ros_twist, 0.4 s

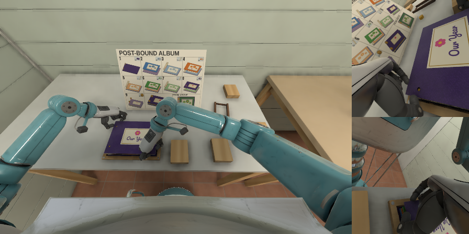R 308 99 865, -3 2 -100, -68 73 4, 18, tips 17 24 107, 18 68 107, 7 45 62. L 451 289 868, -3 2 -100, -68 73 4, 18, tips 16 -24 106, 17 -68 108, 6 -45 63. Base. Head 0 54. Camera 138 0 1362, 58 0 -81, 0 -100 0

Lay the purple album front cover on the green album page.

right_twist: {linear: {x: 0.000, y: 0.000, z: -0.008}, angular: {x: 0.00, y: 0.00, z: 0.00}}
right_gripper: {position: 0.003}
right_thumb: {thumb_x: 0.000, thumb_y: 0.000, thumb_z: 0.000}
right_index: {index_x: 0.000, index_y: 0.000, index_z: 0.000}
right_middle: {middle_x: 0.000, middle_y: 0.000, middle_z: 0.000}
left_twist: {linear: {x: 0.001, y: 0.002, z: -0.009}, angular: {x: 0.00, y: 0.00, z: 0.00}}
left_gripper: {position: 0.002}
left_thumb: {thumb_x: 0.000, thumb_y: 0.000, thumb_z: 0.000}
left_index: {index_x: 0.000, index_y: 0.000, index_z: 0.000}
left_middle: {middle_x: 0.000, middle_y: 0.000, middle_z: 0.000}
cmd_vel: {linear: {x: 0.000, y: 0.000}, angular: {z: 0.000}}
head: {pan: 0.00, tilt: 0.00}
